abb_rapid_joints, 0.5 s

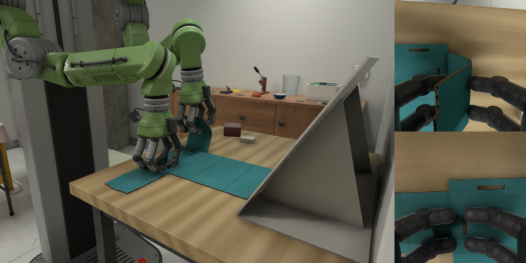R joints -28 -2 25 73 142 117 73, 435 -5 -2, 0 2 -100, -11 99 2, 8, tips 18 -12 128, 18 11 128, -18 12 128, -18 -12 128. L joints -14 -10 25 94 112 145 49, 413 159 58, -2 18 -98, -11 98 18, 18, tips 18 16 129, 18 -17 131, -18 -18 131, -18 16 129. Torso joints 777. Base. Camera 891 -385 262, -64 72 -27, 75 66 1
T_ROB_R: MoveAbsJ [-27.8,-1.5,24.5,72.5,141.9,116.5,72.6], vmax, fine, tool0;
T_ROB_R: g_MoveTo 7.9;
T_ROB_R: Set_thumb [18.5,-12.4,127.7];
T_ROB_R: Set_index [18.4,11.5,128.0];
T_ROB_R: Set_middle [-18.4,12.0,128.2];
T_ROB_R: Set_ring [-18.4,-11.8,127.8];
T_ROB_L: MoveAbsJ [-13.9,-10.2,24.7,93.7,112.0,144.8,49.3], vmax, fine, tool0;
T_ROB_L: g_MoveTo 17.6;
T_ROB_L: Set_thumb [18.4,16.1,128.7];
T_ROB_L: Set_index [18.4,-17.5,130.7];
T_ROB_L: Set_middle [-18.4,-17.8,130.8];
T_ROB_L: Set_ring [-18.4,16.0,128.8];
Set_torso [777.5];
Set_base [0.0,0.0,0.0];

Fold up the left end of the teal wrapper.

T_ROB_R: MoveAbsJ [-27.8,-1.5,23.9,72.1,142.5,115.7,73.0], vmax, fine, tool0;
T_ROB_R: g_MoveTo 13.5;
T_ROB_R: Set_thumb [18.4,-14.7,129.9];
T_ROB_R: Set_index [18.4,14.2,130.2];
T_ROB_R: Set_middle [-18.4,14.4,130.1];
T_ROB_R: Set_ring [-18.4,-14.0,129.7];
T_ROB_L: MoveAbsJ [-17.1,-8.0,23.5,93.7,116.0,145.4,53.4], vmax, fine, tool0;
T_ROB_L: g_MoveTo 17.2;
T_ROB_L: Set_thumb [18.4,16.3,131.8];
T_ROB_L: Set_index [18.4,-17.2,130.6];
T_ROB_L: Set_middle [-18.4,-17.5,130.6];
T_ROB_L: Set_ring [-18.4,15.3,131.2];
Set_torso [776.5];
Set_base [-0.1,0.1,0.0];
